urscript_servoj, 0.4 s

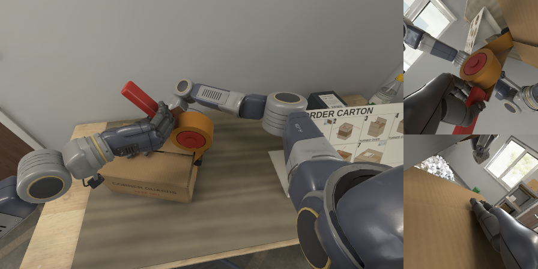R joints 21 75 -91 54 135 -73 -91, 509 6 102, -10 30 -95, -32 89 32, 30, tips 56 104 74, 27 144 97, 5 153 102, -18 145 96, -40 123 85. L joints 53 67 -86 124 84 -19 -109, 432 -41 331, 82 -57 4, 56 82 14, 7, tips 34 -38 121, 24 -68 127, 4 -52 122, -12 -52 120, -27 -56 109. Torso joints 568. Base. Head -20 50. Camera 105 -27 625, 60 -22 -77, -34 -94 0
servoj([0.3684, 1.3118, -1.5963, 0.9388, 2.3636, -1.2666, -1.5811]) # right
rq_move(176) # right
set_thumb([0.056, 0.104, 0.074]) # right
set_index([0.027, 0.144, 0.097]) # right
set_middle([0.005, 0.153, 0.102]) # right
set_ring([-0.018, 0.145, 0.096]) # right
set_little([-0.040, 0.123, 0.085]) # right
servoj([0.9232, 1.1742, -1.5095, 2.1581, 1.4701, -0.3231, -1.9032]) # left
rq_move(236) # left
set_thumb([0.034, -0.038, 0.121]) # left
set_index([0.024, -0.068, 0.127]) # left
set_middle([0.004, -0.052, 0.122]) # left
set_ring([-0.012, -0.052, 0.120]) # left
set_little([-0.027, -0.056, 0.109]) # left
set_torso([0.568])
set_base([0.000, 0.000, 0.0000])
set_head([-0.3498, 0.8724])

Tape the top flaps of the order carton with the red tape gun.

servoj([0.3565, 1.3214, -1.6148, 0.9374, 2.3412, -1.2622, -1.5684]) # right
rq_move(216) # right
set_index([0.026, 0.145, 0.096]) # right
set_middle([0.011, 0.144, 0.111]) # right
set_ring([-0.020, 0.141, 0.102]) # right
set_little([-0.039, 0.123, 0.085]) # right
servoj([1.0052, 1.0350, -1.4793, 2.1123, 1.7979, -0.3887, -2.2159]) # left
rq_move(254) # left
set_thumb([0.013, -0.073, 0.101]) # left
set_index([0.020, -0.038, 0.115]) # left
set_middle([0.004, -0.047, 0.120]) # left
set_little([-0.027, -0.057, 0.109]) # left
set_base([0.000, 0.000, 0.0002])
set_head([-0.3518, 0.8722])
